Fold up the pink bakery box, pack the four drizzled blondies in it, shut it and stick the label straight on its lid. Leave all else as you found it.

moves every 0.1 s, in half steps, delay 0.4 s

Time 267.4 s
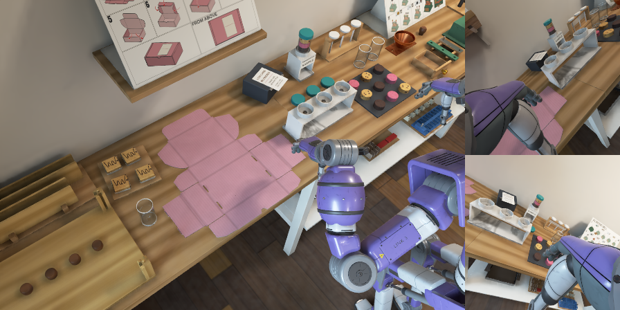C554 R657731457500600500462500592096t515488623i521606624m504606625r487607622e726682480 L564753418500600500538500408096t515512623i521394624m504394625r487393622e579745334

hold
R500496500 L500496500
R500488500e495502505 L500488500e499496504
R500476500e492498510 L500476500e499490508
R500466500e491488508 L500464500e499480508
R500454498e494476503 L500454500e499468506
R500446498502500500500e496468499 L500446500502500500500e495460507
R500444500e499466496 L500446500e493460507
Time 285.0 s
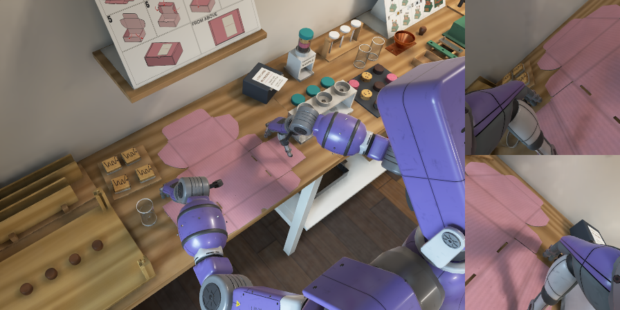C554 R544779457512599498439509579096t515488623i521606624m504606625r487607622e619722402 L465779396499599488561491421096t515512623i521394624m504394625r487393622e501725310

hold
R511502478 L512504477
R524502455 L524504455
R532502444e555516494 L531502443
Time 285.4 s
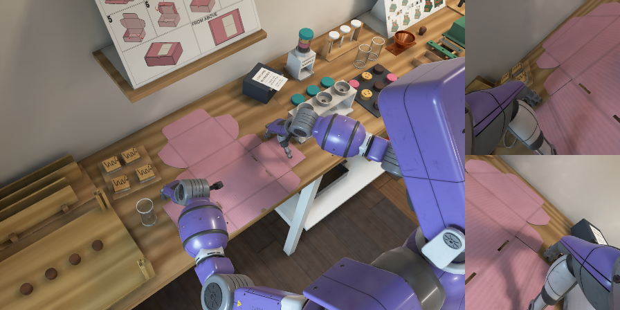C554 R544781457512599498439509579096t515488623i521606624m504606625r487607622e619722402 L465781396498599488561492421096t515512623i521394624m504394625r487393622e502725311

R532502444 L532502441
R530502447 L529502444m500503501
R530502447m500498501 L529502444
R531502446 L529504444m500503501e496502442
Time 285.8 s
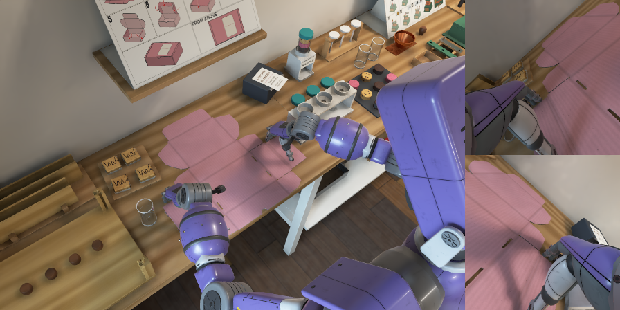C554 R546781452512599499439508579096t515488623i521606624m504608625r487607622e623724401 L467781392498599488561492421096t515512623i521394624m504391625r487393622e502728305

R532502444m501497501 L531504443
R530502447 L531504446
R526504452m501497500 L527504450m501503501
R516504469 L517504468
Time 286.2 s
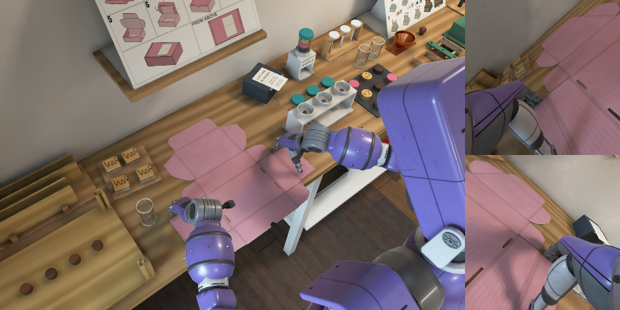C554 R552781441512599499439508579096t515488623i521606624m504608625r487607622e634727399 L474781380498599489561492421096t515512623i521394624m504392625r487393622e502731292

R507502488
Rm500497501 Lm500504500
hold
R500500497498498499500t500502501m499495501r500497500 L502500497498502499500t500498501i500503501m500506500r500503500
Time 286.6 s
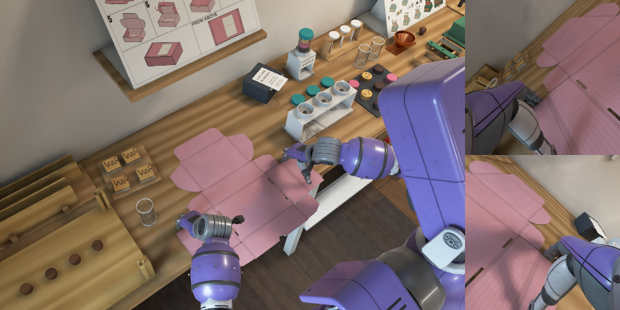C554 R558781430511599499439508579096t515488623i521606624m504607625r487607622e642729396 L480781369498599489561493421096t515512623i521394624m504392625r487393622e502731280

R488484489498494499500t500508501m499491500r500492500 L505480496501508498500t500492501i500508501m500509500r500508500
R471470476499490502500t500512501m500488500r500488500 L508462496508518496500t500488501i500502500m500513500r500512500
R443472449500482507500t500506502i500496502m501500500r500495500 L515466486516536495500t500486501i500497499m500512500r500512500
R427490425498474509500t500508502i500492502m500502500r500498500e465512494 L526484475525552494500m500513500r500512500
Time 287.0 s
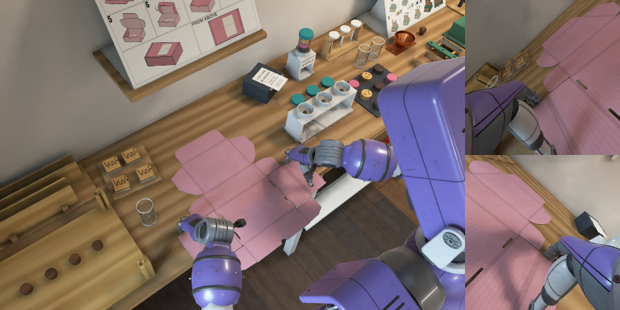C554 R559781429512599499439508579096t515488623i521606624m505606625r487607622e643729395 L480781368498599489561492421096t515512623i521394624m505393625r487393622e502731279

R419500411499470512500t500499500i500496501m500497500r500497500e458516489 L531494468528560493500m500512500r500512500
R424502415499470512500i500495500m500496500 L533494470529560492500t500498498m499511500r500512500
R437504430498476509500t500498499i500496500m500495500 L530494473528556493500t500493499m499505500r500505500
R453504449500482507500t500502499 L526496475525552494500t500497500i500504501m499500500r500497500
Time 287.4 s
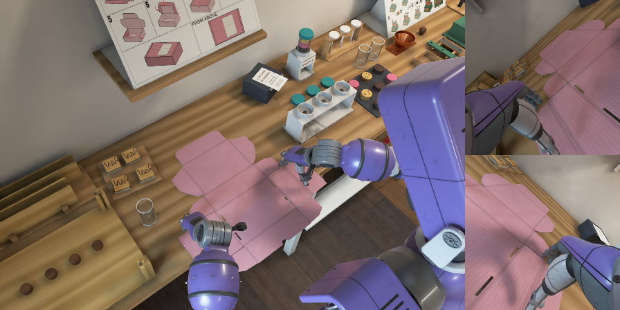C554 R553777423510600499433507574089t515497625i521605624m504597625r488596622e640730395 L482776367498600495549496413085t515501625i521397625m504406625r488405622e499727273

R469508464501488506500i500496500 L524496475523548492500t500490500i500512503m500502500r500497500
R483514482500494503500t500515501i500492501m500496500 L520496477522544494500t500499500i500506501m500501500r500503500
R493520490t500501500i500500499m500499500 L520498480522544494500t500497500i500507500e518520489
R498522496i500501500 L524498478523550492500t500498500i500508499e532546497
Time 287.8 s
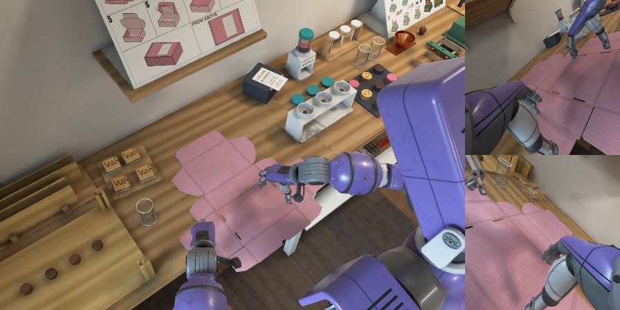C554 R537777406503600500419502558084t515497625i521597626m504595626r488594622e631733392 L490774361505599514508514401072t515494624i521394624m504420625r488418622e494716258

R500524500 L529496474528556493500i500510499
R502518501m500501500 L529494474530558493500i500511500
R503514500 L530500477529558492500t500497500i500502500m500502500
Rt500499500m500503501 L522530491523542492500t501481497i500509500m501506499
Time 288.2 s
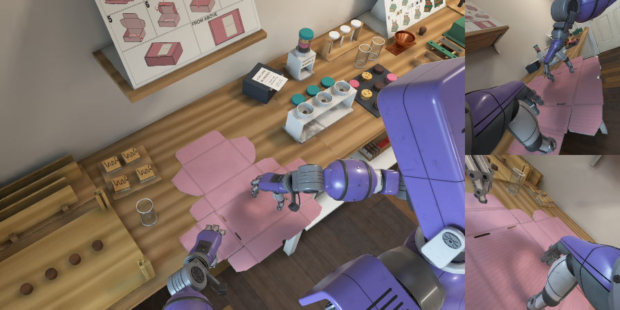C554 R532780400500600500415500553070t515507625i521591626m504592625r488594622e628735390 L495773357516595527476530408062t515488624i521404626m504420625r488419622e493712254

L514562505516524492500t499500500i500504500m501500500
Rt500499500m500504501 L520560520509510494500t500504500i500505500m500498500
Rm500505501 L528538529t499510501
L522516521500500500500
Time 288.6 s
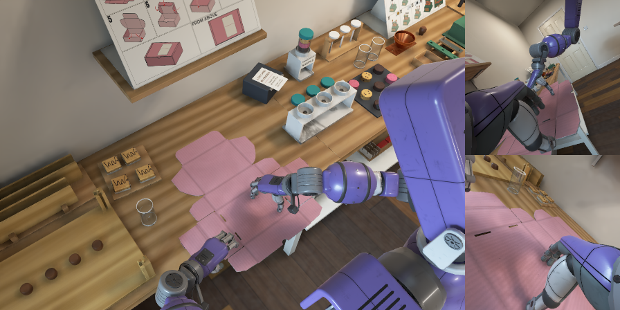C554 R532781401500600500415499553077t515501625i521594626m504591625r488594622e628735389 L502772352534587536444550433053t515486625i521415625m504420625r488420622e498721257

Rt500498500m500506501 L508506509
hold
Rm500507501
hold
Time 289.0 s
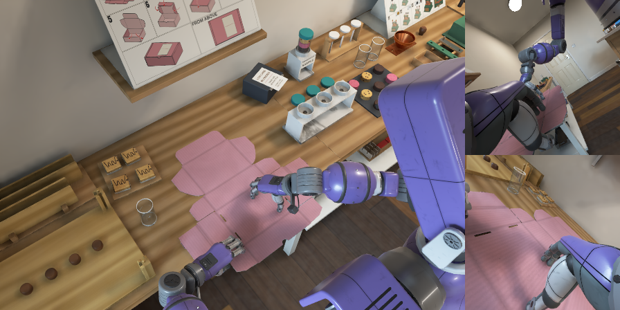C554 R532781401500600501416499553077t515501624i521594626m504591625r488594622e628735389 L507782355542582539440558444049t515484624i521420625m504421625r488420622e503730267

hold
Rm501508501 L510478510498500503500
Rt501497499 L521454518495500506500e480478483
Rm501509501 L528444523491500508500
L531446526489500512500
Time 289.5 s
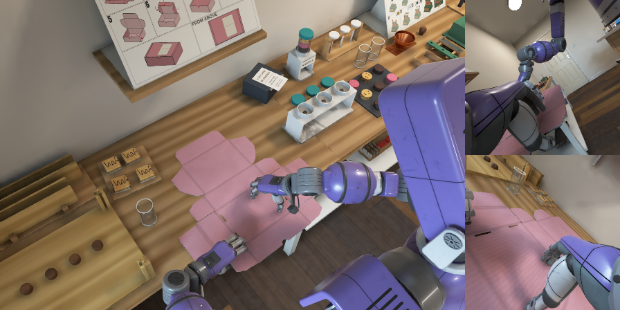C554 R532781401500600501416499554077t515501625i521594626m504591625r488594622e628735389 L508783356542582539440557444050t515485624i521420625m504420625r488420622e503730268

Rt500498500m500509501 L537454530485500516500
L542464537483500520500t501498500
Rm500509501 L549480542480500520500
L550496543480500520500
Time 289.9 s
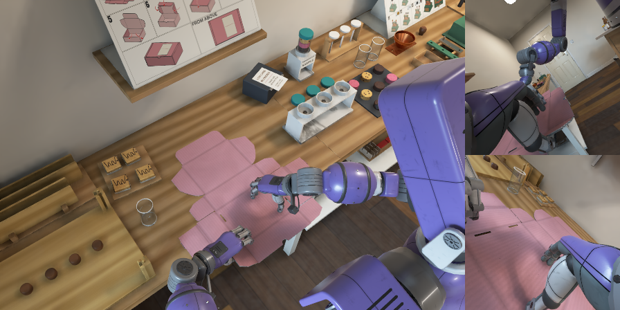C554 R532781401499600501416499554079t515500624i521594626m504592625r488594622e628735389 L512774359538586535437551442051t515487624i521420625m504420625r488420622e500727265

Rm500509501 L549510542481500518500t501497500
Rt500499500 L545522539484500518500
L540532533488500513500
L531536526t500497500
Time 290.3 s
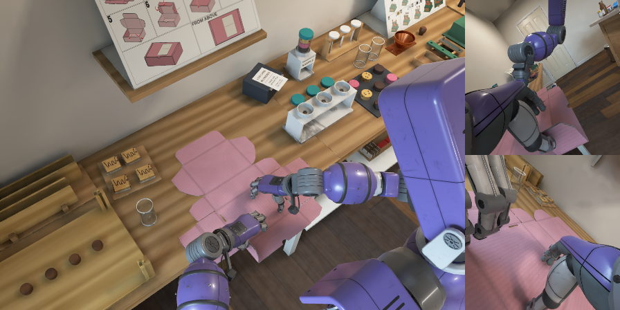C554 R532781400499600501416499554079t515500624i521594626m504593625r488594622e628736389 L522769366524594522431533436052t515487624i521420625m504420625r488420622e495722269

L516524515499500502500
Rt500501500i500502499m500505500 L505510504
Rt500507501i500499500m500499500
Rt500511501i500496501m500497500
